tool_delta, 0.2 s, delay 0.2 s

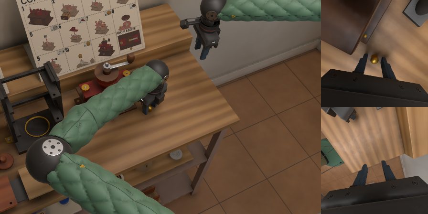R 281 1083 1012, 0 100 0, -33 0 95, 41. L 117 1270 880, 0 100 0, 66 0 75, 38. Camera 2065, 10 82 57, 99 -12 0

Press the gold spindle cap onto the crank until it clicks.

R500500500 L500500501500500500474
